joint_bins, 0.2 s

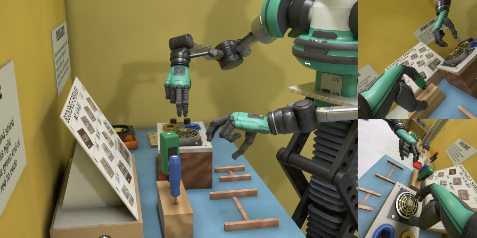R joints 8 55 -6 118 75 -72 -26, 414 -240 220, 2 1 -100, 60 80 2, 46, tips 15 17 124, 24 77 125, 6 78 125, -10 41 60, -22 40 54. L joints 51 55 -83 117 -17 -18 79, 452 16 190, 41 -42 -81, -56 58 -59, 65, tips 15 -7 125, 24 -86 126, 6 -87 126, -10 -40 66, -22 -39 60. Torso joints 373. Base. Camera 1107 858 593, -50 -81 -30, -85 53 -2

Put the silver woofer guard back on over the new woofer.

106 139 160 137 141 123 132 171 128 126 128 128 130 128 128 130 128 128 127 131 129 127 131 128 128 128 128 128 128 128 172 128 128 128 128 128 128 128 128 128 128 128 128 128 128 128 128 128 128 128
